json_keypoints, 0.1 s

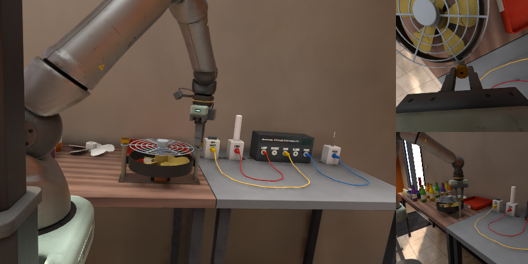R 404 -374 935, 0 0 -100, 92 -40 0, 25. Base. Camera -460 -207 1130, 97 -18 -18, -17 -98 9
{"arm": {"points": [404.3, -373.4, 1055.2, 383.6, -364.5, 935.2, 424.8, -382.5, 935.1]}, "base": [0.0, 0.0, 0.000]}

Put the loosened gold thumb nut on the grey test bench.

{"arm": {"points": [405.0, -374.1, 1056.9, 395.0, -374.8, 936.9, 415.0, -373.7, 936.9]}, "base": [0.0, 0.2, 0.000]}
